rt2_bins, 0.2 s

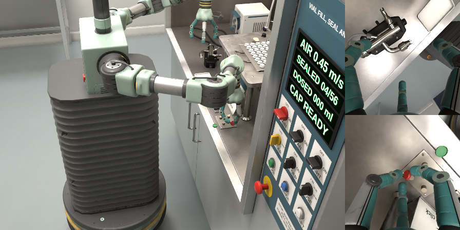R 522 -242 35, 5 -27 -96, -19 94 -28, 22, tips 0 -8 146, 21 12 146, -21 12 147. L 533 295 146, -7 -23 -97, -28 -93 24, 121, tips 0 68 147, 59 -34 147, -59 -34 147. Base. Camera -28 -1459 1093, 18 76 -62, 98 -22 1

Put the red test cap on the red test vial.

0 128 127 122 128 128 128 215 128 128 128 128 128 128 128 128 128 128 128 128 128 128 128 39 128 128 128 128 128 128 128 128 128 128 128 128
